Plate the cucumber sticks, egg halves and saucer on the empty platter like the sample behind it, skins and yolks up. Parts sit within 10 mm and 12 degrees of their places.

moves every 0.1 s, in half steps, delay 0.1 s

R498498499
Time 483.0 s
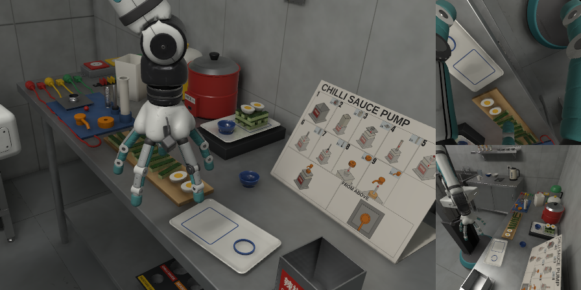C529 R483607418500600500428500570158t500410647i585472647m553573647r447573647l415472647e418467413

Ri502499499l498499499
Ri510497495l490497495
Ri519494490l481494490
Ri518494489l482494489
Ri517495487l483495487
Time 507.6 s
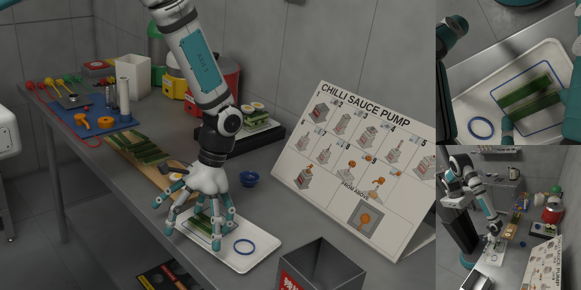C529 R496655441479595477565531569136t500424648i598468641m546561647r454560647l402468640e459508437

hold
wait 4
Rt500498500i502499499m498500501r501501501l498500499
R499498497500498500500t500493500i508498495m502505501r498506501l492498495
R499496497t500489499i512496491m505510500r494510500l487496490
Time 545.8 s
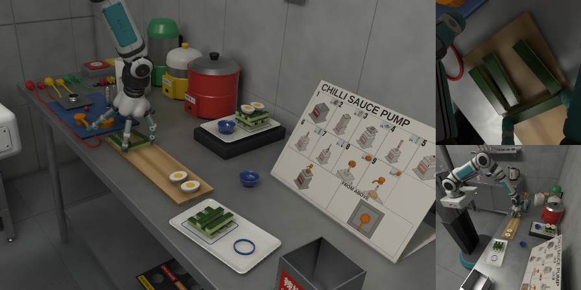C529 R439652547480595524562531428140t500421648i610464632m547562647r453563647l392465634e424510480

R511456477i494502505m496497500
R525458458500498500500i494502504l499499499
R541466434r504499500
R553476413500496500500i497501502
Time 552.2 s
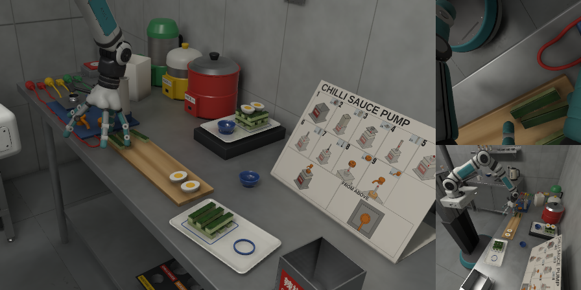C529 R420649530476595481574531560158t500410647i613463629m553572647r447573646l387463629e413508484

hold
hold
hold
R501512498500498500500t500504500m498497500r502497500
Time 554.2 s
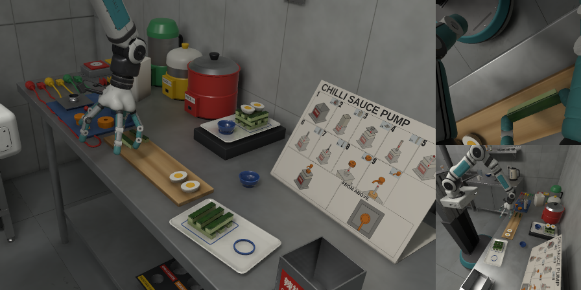C529 R435641510477595480571531563135t500423648i600468640m546560647r454559647l402468640e420498474

R570488403498496499500
R570488403500496500500
R570490403500494500500
R571494401498494499500
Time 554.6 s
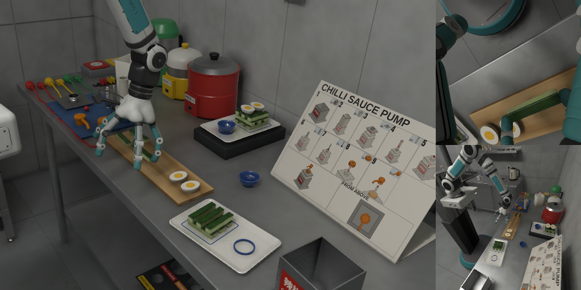C529 R451639489477595480569531565135t500423648i597468640m546560647r454559647l403468641e429493463

R573496402
R572498404499496497500
R570500403499494497500
R570500403
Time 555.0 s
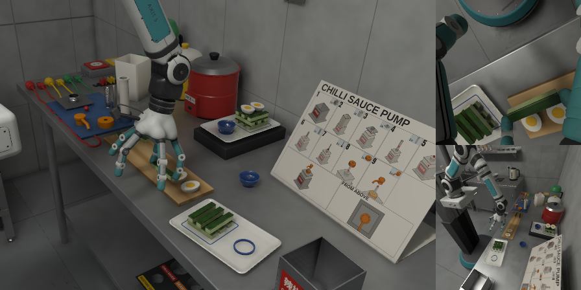C529 R467638467478595479567531568135t500423648i597468640m546560647r454559647l403468641e438491451

R572498404498496499500
R568500408
R561502416498496499500
R553504430
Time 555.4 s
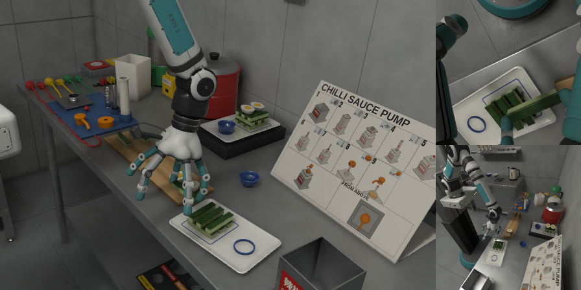C529 R483638447478595478565531569135t500423648i597468640m546560647r454559647l403468641e446492440

R543506444
R528512462
R514518480
R505512493
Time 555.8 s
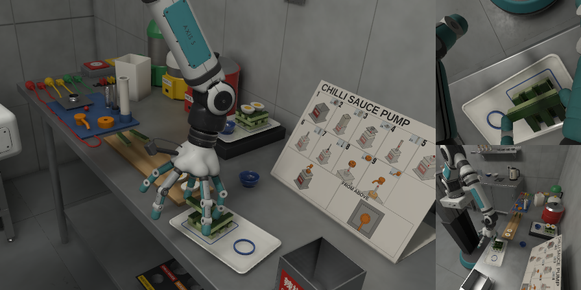C529 R491641436479595477565531570135t500423648i597468640m546560647r454559647l403468641e452495433

R499502497
hold
hold
hold
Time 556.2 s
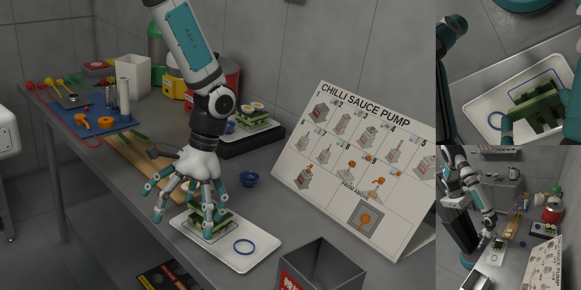C529 R491642435479595477565531570135t500423648i597468640m546560647r454559647l403468641e453496433

hold
R497500501
hold
hold
R498498499
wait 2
R498510499
R499520497502498501500
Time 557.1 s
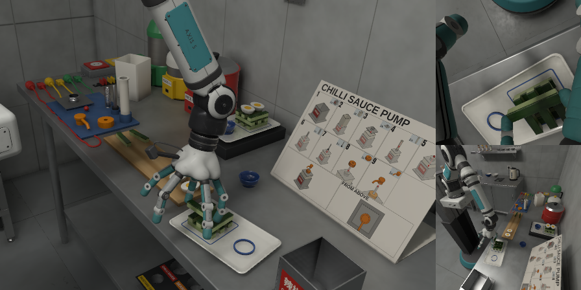C529 R491642436479595477565531570135t500423648i597468640m546560647r454559647l403468641e453496433

R499522497
R499518497
R500508500
hold
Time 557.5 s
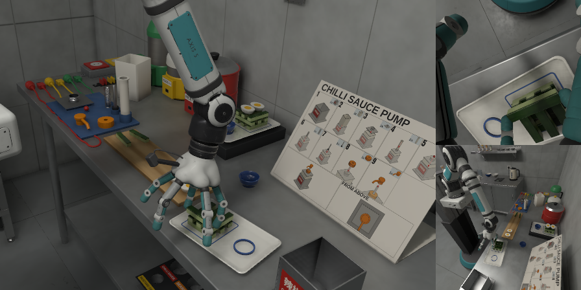C529 R491647436479595477564531570135t500423648i597468640m546560647r454559647l403468641e455500433

hold
hold
Rt500499500i502499499m498500501r502501501l499500499
Rt500494500i506498497m501505501r499506501l493498495
R498496499t500489499i513496491m505510500r495510500l488496492
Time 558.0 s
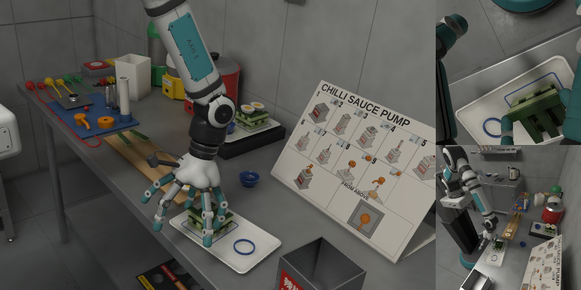C529 R491647436479595477564531570136t500423648i597468640m546560647r454560647l402468641e455500434

R498492499t500489499i513496490m506510499r494510499l489496492
R498478499m505507499r495507499l491497493
R497466503
R487466523
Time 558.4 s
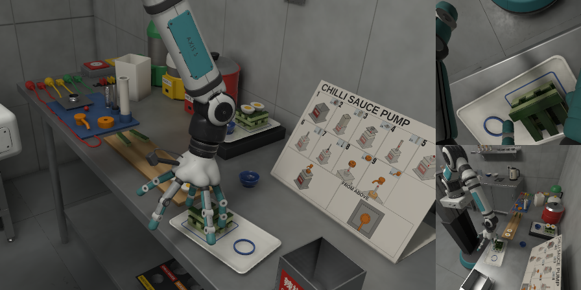C529 R491645436479595477564531570158t500411647i611464631m552572647r448571647l391464633e454498433

R471474547l497499497
R459482572
R452490591
R445496601500500500500
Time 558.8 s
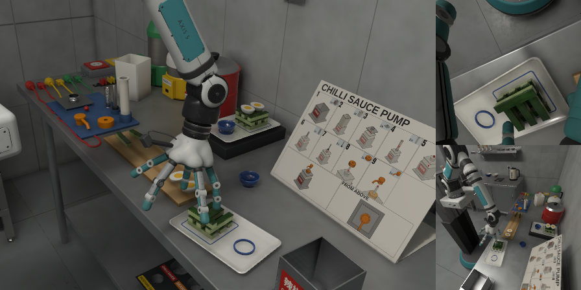C529 R486639446479595477564531570158t500410647i612464629m553573646r447573646l389464631e449494438

R444496605
R443496607
R441496606
R443498607
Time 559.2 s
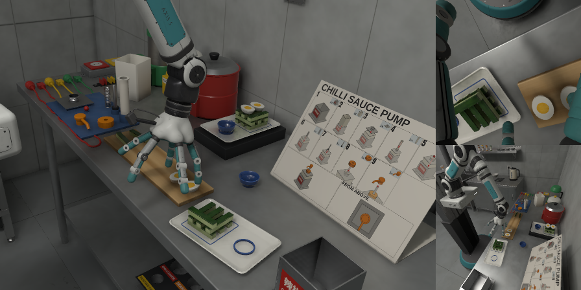C529 R474638469479595477564531570158t500410647i612463629m553573646r447573646l389464631e441494451

R443498607
R443500607
R443504607502502501500
R446508606
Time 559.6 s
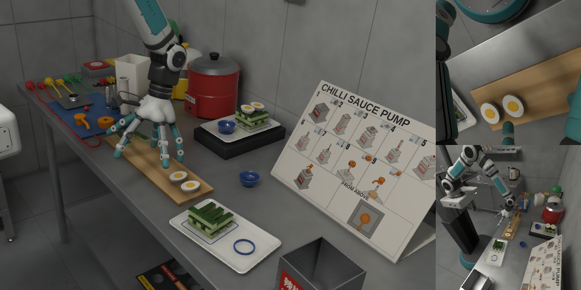C529 R461638494480595477564531570158t500410647i612463629m553573646r447573646l389464631e433497463

R446508606
R444508605
R445510603
R450510596
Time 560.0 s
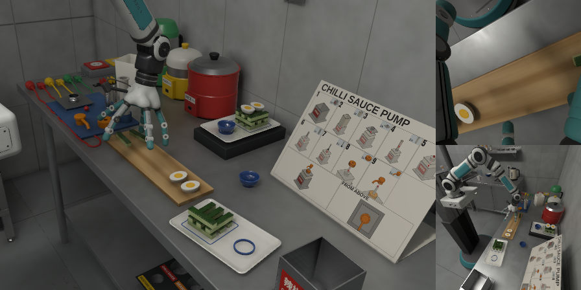C529 R448640518479595477564531570158t500410647i612463629m553573646r447573646l389464631e426504475

R456510586
R466516566
R475524546
R487526523
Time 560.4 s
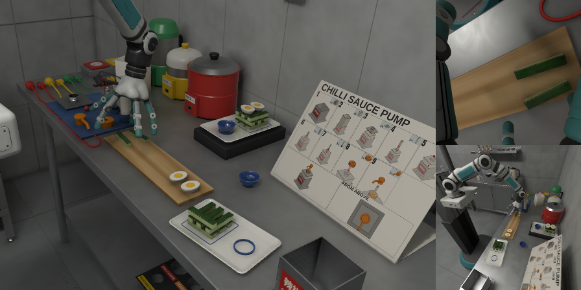C529 R438644537479595477564531570158t500410647i612463629m553573646r447573646l389464631e420514484

R496524505
R501514496
R501502496
hold
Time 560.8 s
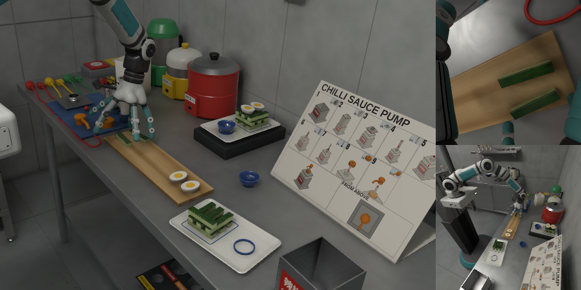C529 R437649541479595477564531570158t500410647i612463629m553573646r447573646l389464631e419519487

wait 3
R501498496
R502496494
hold
hold
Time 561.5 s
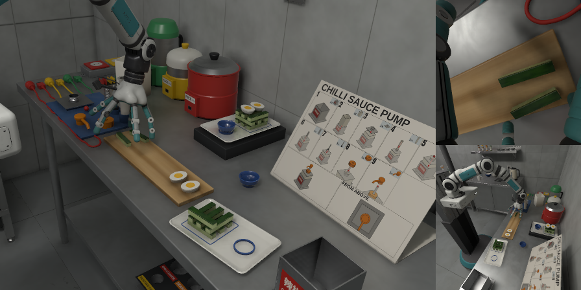C529 R437649540479595477564531570158t500410647i612463629m553573646r447573646l389464631e420519487

hold
R501514498500498500500t500504500m498497500r503497500
R501526498t500507500m495494500r505494500
R501518498500498500500t500509500m494492500r506492500
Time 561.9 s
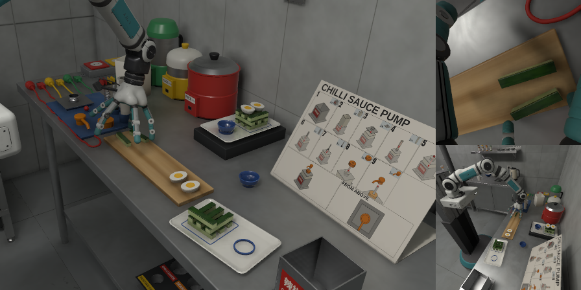C529 R437651540479595477564531570158t500413647i612463629m552571647r449570647l389464631e420520487

Rt500510500m494492500r506492500
Rt500509500m497496500r503496500
Rt500501500m499500500r501500500
Rt500496501i497501503m498499501r502499501l501500500
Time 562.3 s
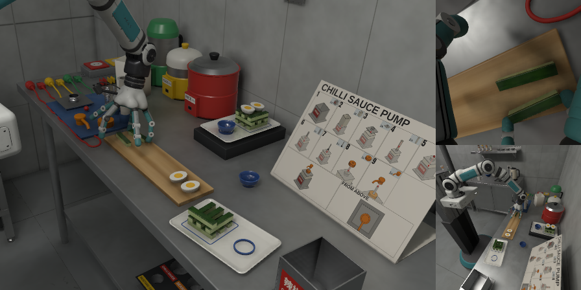C529 R437653540479595477563531571138t500425647i612463629m547563647r453563647l389464631e420522488

R499496497i494502505l503501503
R499482497t500502501i494502505m495495501r504495501l504501503
R502466494t500503500i494502505l503501502
R510458480t500503500i494502505l502501502
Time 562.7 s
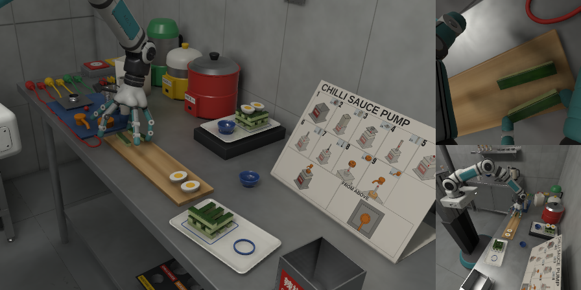C529 R437650540479595477563531571138t500422648i607465634m546561647r454561647l394465635e420521487

R522458461i494502505r504498500l505502504
R537466437i495502503
R550478416i498501501l502501501
R555484403i499500501l501500500
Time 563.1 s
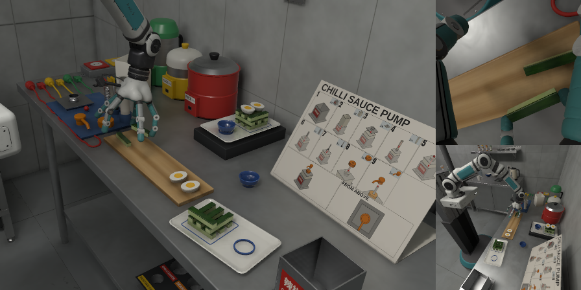C529 R443643530479595477563531571134t500424648i600468639m546560647r454559647l398467638e422511482

R556484400i498501501l501500501
R559486398i498501501l504501502
R559488398i499500500l503501502
R560488397i499500500l500500499
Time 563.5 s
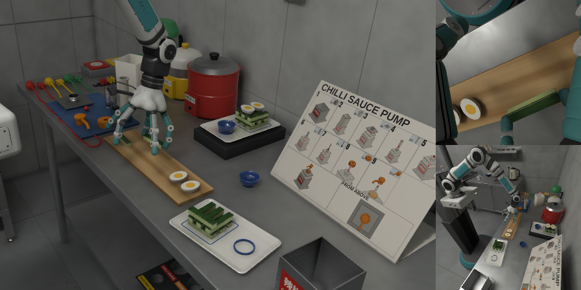C529 R456640508479595478563531571134t500424648i598468640m546560647r454559647l401468640e429502472

R558488396l501500500
R558492396498502499500
R559496399
R559500399
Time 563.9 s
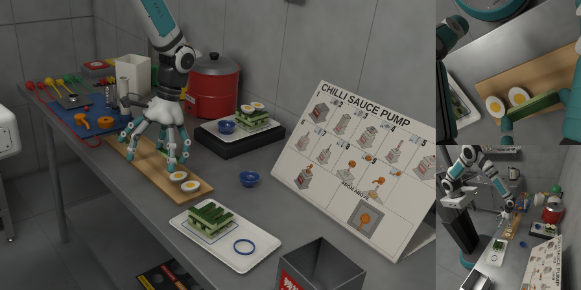C529 R470638485479595477564531570134t500424648i597469641m546560647r454559647l402468640e437497460

R559498399
R560498397
R559498399
R554500405
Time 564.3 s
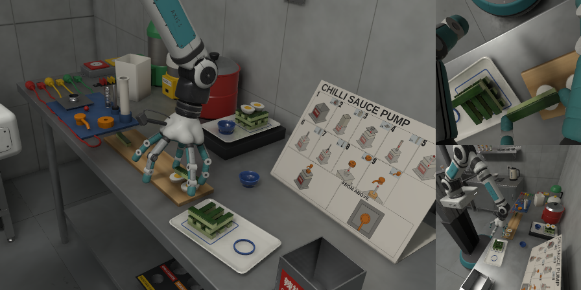C529 R483638463479595477564531570134t500424648i597469640m546560647r454559647l402468640e445496448

R551500413
R542502424
R534506440
R522514461
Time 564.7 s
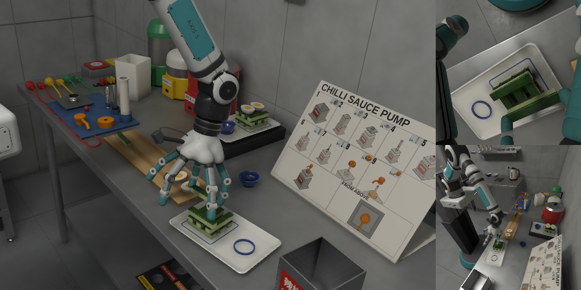C529 R494639445479595477564531570134t500424648i597469640m546560647r454559647l402468640e451497438

R511518478
R504512491
hold
hold
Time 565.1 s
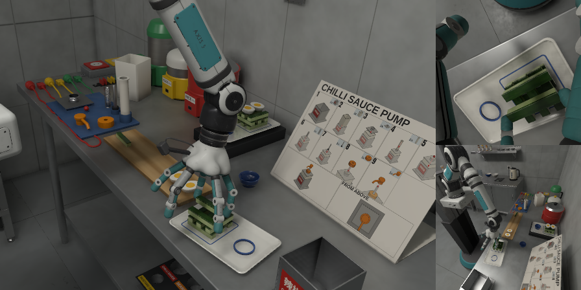C529 R497642441479595477564531570134t500424648i597469640m546560647r454559647l402468640e454499435

hold
hold
hold
R497498501
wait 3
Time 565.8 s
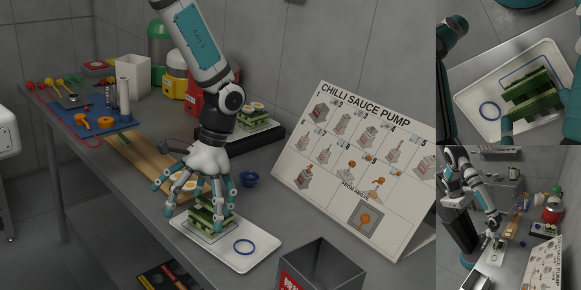C529 R496642441479595477564531570134t500424648i597469640m546560647r454559647l402468640e454499435

R497510501500502500500
R497520501502504501500
R500522500
R500518500501500498500
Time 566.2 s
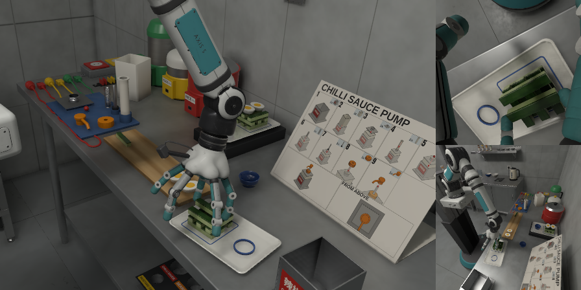C529 R496645441478595478565531569134t500424648i597469640m546560647r454559647l402468640e455501436

R498510499
hold
hold
hold
Rt500496500i504499498m499502501r501503501l496499498
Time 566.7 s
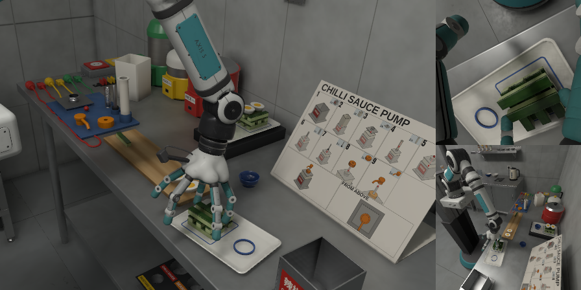C529 R496647441479595478565531569134t500424648i597469640m546560647r454559647l402468640e456503436

R498496499t500490500i511496493m504508501r496509501l490497493
R498490499t500487498i514495490m506512499r495510500l487496490
R498478499i510497491m506510499r494510499l490497492
R497466503t500496499m503505499l493498495
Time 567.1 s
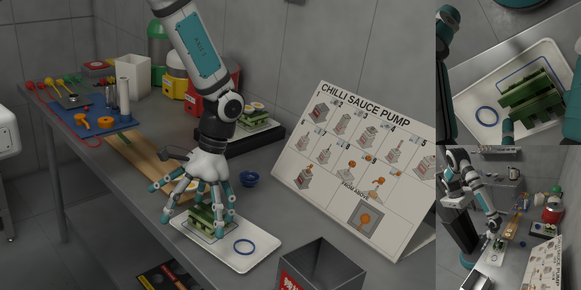C529 R496646441479595478565531569156t500413647i609464632m551570647r450569647l392465633e456502436

R481466521500502500500i503499497
R464474544
R449482566500502500500
R436490580500504500500
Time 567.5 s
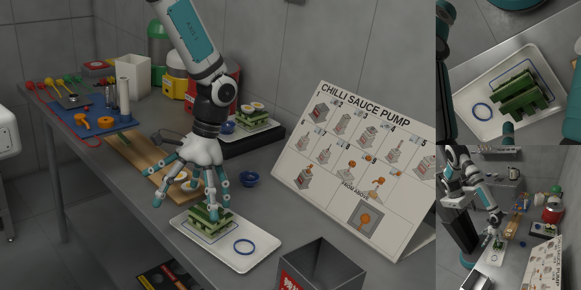C529 R491640448479595478566530569158t500410647i611464631m553573647r446573646l388464630e451497438

R429494593500506500500i503499497
R426496596500506500500
R425496598502506501500
R424496597502508501500
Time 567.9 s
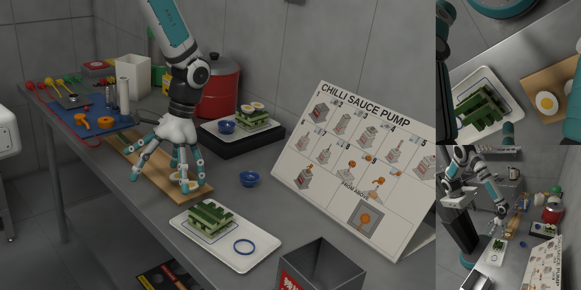C529 R475639469479595478569531566158t500410647i612464630m553573647r447573646l388464630e443494449

R426498596502508501500
R426498596501506503500
R425500598501506503500
R425504598502508501500
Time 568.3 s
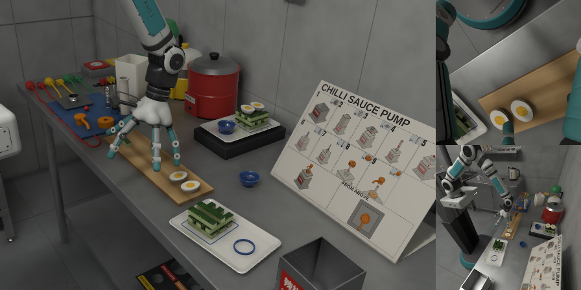C529 R458638491477595479572531562158t500410647i612464630m553573647r447573646l388464630e434495460

R426508596502508501500
R426508596502506501500
R426508596502506501500
R429508595502506501500
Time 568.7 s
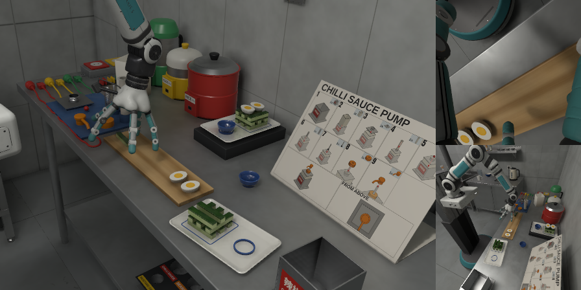C529 R442640513476595480575531558158t500410647i612464630m553573647r447573646l388464630e425499471

R433510588502506501500
R442510578
R455516560502502501500
R467522541
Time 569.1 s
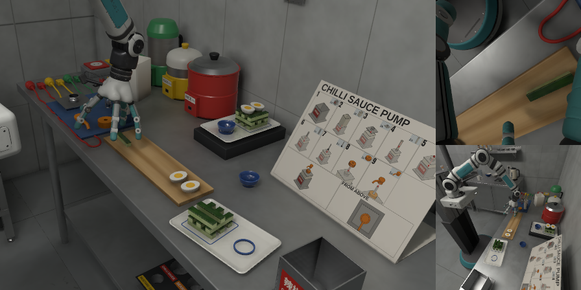C529 R427643532476595481577531556158t500410647i612464630m553573647r447573646l388464630e417506481

R483526521
R496524505
R501514496
hold
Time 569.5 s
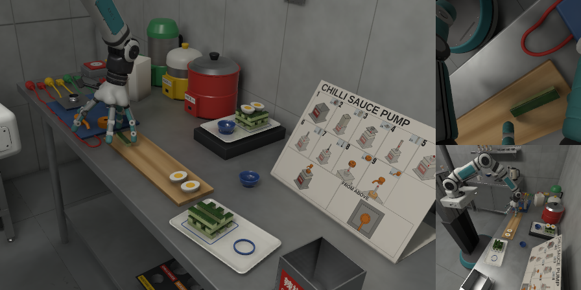C529 R424649537475595481577531555158t500410647i612464630m553573647r447573646l388464630e415512485

hold
R499498497
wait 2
R501498496
hold
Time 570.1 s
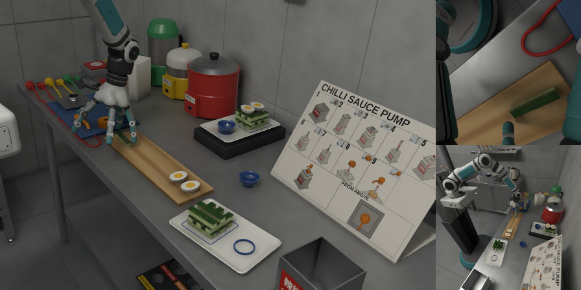C529 R424649537475595482577531556158t500410647i612464630m553573647r447573646l388464630e415512485

hold
hold
R500512496t500504500i501500499m498497500r503497500
R500524494t500507500m496495500r505494500
R500516496t500510500m495493500r506492500
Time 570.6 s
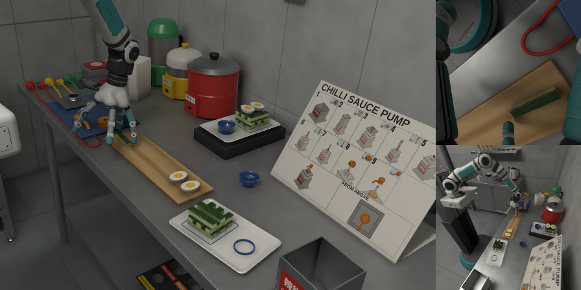C529 R424650536475595482577531556158t500412647i612464630m552572647r447572647l388464630e415513486

R501502498t500510500m494492500r506492500
Rt500505500m500500499r499500500
Rt500499501i500500499m499499501r501499501l501500500
Ri498500502l503501503
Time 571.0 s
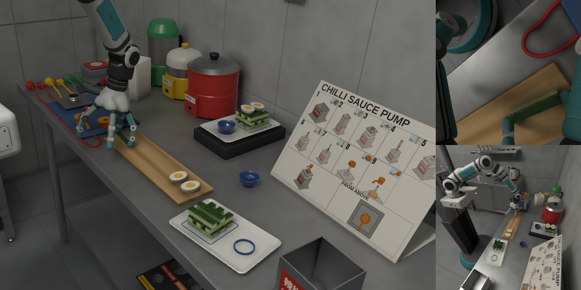C529 R424652536475595482577531556141t500423647i611464631m547564647r453564647l388464630e415514486

R499496497t500501501i497501503m497497501r504496501l504501504
R499482497i497501502l503501502
R502466494i497501502m498497500l503501502
R514456482t500502500m498498500r503498500l503501502
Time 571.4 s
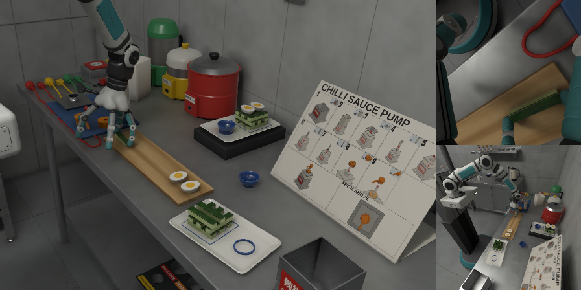C529 R424651536475595482577531555140t500422648i606466635m547563648r454563648l394465635e415513486

R527458463499498502500i501500499m497498500l505502504
R548468444r502498500l506502504
R564480424500496500500
R573484412500494500500
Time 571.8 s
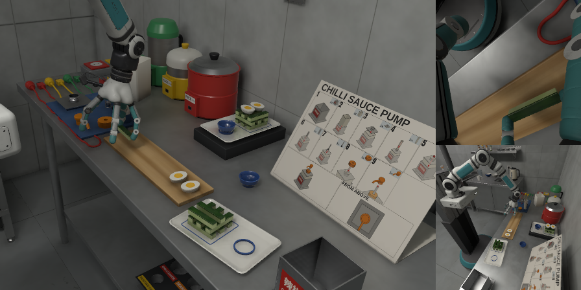C529 R430643529475595482577531556136t500425648i600468640m546561647r454561647l399467639e418506480

R574486409500494500500r503499500l502501501
R575486407500494500500
R577486408500492500500
R577488408498492499500
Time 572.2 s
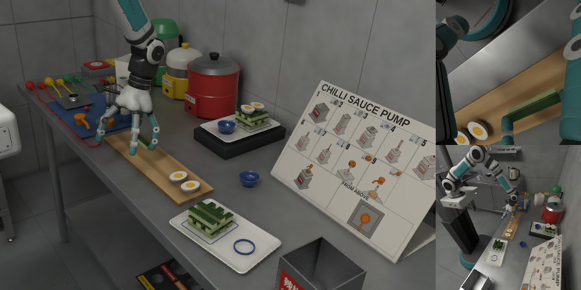C529 R447640509475595481574531560136t500425648i600468640m546561647r454560647l403469641e427499470

R577490408499494497500
R577494408499494497500
R577498408500492500500
R578500406500492500500
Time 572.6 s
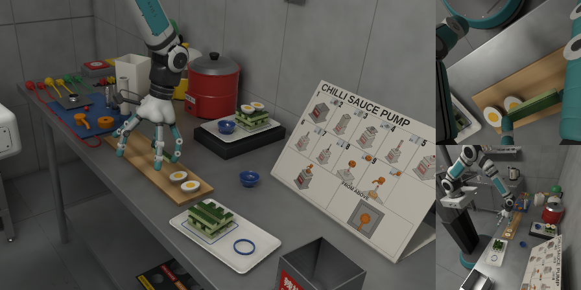C529 R464638489477595480571531563136t500425648i600468640m546561647r454560647l403469641e436496460

R578498406498494499500
R577498408498494499500
R576500410499494497500
R572500414499494497500
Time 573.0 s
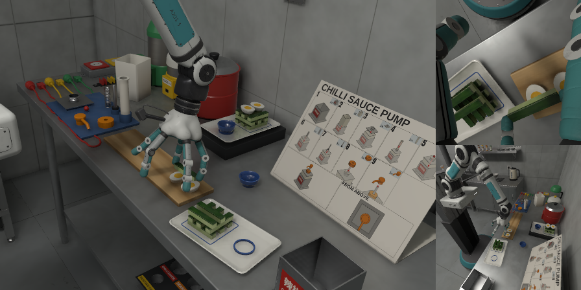C529 R482638468477595479567531567136t500425648i600468640m546561647r454560647l403469641e445497449

R565500420498494499500
R555504431
R545506447501498498500
R529512464
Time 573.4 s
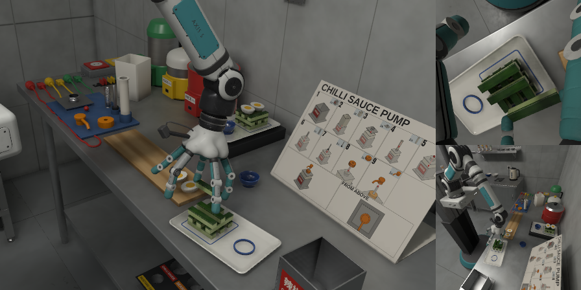C529 R497639451478595478565531569136t500425648i600468640m546561647r454560647l403469641e452499440

R514518480
R506512491498500499500
hold
hold
